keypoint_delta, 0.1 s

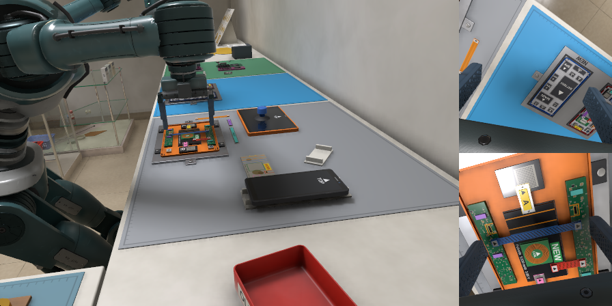R -125 286 820, -1 100 0, 99 1 12, 110. L -215 101 1067, 0 100 0, -46 0 89, 110. Base. Camera 1179, -2 42 91, 100 6 0

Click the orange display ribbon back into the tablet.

R512490534 L500500500 B500500500
